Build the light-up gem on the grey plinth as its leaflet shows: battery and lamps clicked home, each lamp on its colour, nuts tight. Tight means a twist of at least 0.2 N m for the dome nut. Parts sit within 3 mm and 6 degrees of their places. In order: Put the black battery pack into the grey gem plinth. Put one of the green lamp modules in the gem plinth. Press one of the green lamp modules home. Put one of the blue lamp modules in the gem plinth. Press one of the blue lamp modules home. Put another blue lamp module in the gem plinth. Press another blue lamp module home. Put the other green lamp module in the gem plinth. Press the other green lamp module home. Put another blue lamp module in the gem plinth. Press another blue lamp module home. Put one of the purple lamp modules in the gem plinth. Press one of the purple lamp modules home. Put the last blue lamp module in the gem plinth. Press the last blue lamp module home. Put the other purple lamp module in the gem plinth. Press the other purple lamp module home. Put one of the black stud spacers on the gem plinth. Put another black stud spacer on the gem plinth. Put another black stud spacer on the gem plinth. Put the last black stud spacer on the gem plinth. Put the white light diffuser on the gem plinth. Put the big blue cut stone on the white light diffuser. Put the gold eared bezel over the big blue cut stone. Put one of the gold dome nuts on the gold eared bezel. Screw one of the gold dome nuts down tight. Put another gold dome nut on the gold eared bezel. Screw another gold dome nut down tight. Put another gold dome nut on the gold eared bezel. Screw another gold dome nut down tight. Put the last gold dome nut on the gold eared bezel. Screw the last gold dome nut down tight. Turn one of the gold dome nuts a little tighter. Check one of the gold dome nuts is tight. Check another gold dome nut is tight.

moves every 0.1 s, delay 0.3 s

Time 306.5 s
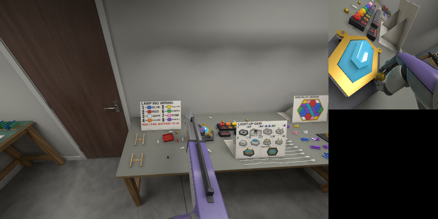C535 R577691425500600499598500479022t515528622i524565623m506565623r492528565l483531557e547639402

R500498499501441500500i500501500l500500509
R500498499502441500500l500500505
R500498499502441500500r500501503l500500505
R501498499502442500500r500501503
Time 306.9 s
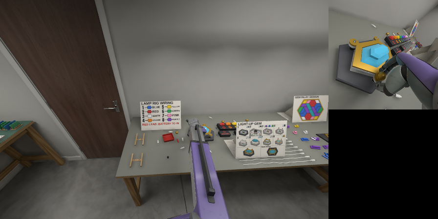C535 R577692425500600498585501553028t515525622i524568623m506569623r492528567l483531558e552638383

R502498500502442501500l500501502
R502498500502441501500m500501501r499501503l500501502
R501498501501442501500m500502501l500501502
R501498501501442501500l500501502
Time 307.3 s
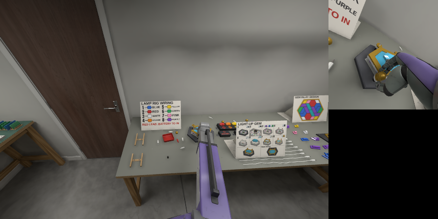C535 R577692424501600498524502597028t515525622i524569623m506569622r492530572l482531564e567638374

R501499501501442501500l500500502
R501499500501441501500
R501499500500442501500m501500500
R500499500500445501500l500500501
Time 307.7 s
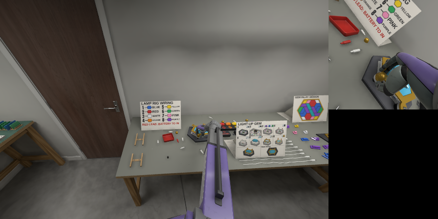C535 R577691424501600499450502586029t515525622i524569623m506570623r491531575l482532566e584638380

R500499501500463501500m500499499r500500501l500501502
R500499500500482501500
Rr500500501l500501502
hold
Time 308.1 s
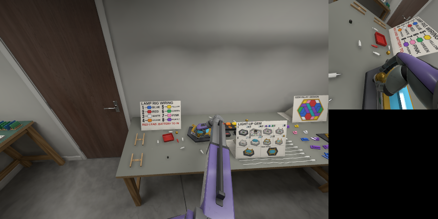C535 R577691424501600500407501537029t515525622i524569623m506570623r491531576l482532567e594638397

Rr500500501
R500499500500501500500t500504500i500497500m500498500l500500502
Rt500505500i500496500m500494500
R500499500500501500500t500505500i500496500m500491500
Rt500505500i500495500m500496500
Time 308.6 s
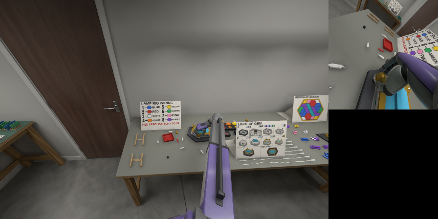C535 R577691424500600500401500513029t515525622i524569623m506569622r491531578l482532569e595639401

R500499499500502500500t500499500i500495500m500502500
R500499499500504500500t500502500i500499500m500498500
R500500499500515500500t501507497i499498499m500494498r500500498l501500499
R500500499501534500500t501512496i499496499m500492498r501499496l502499496
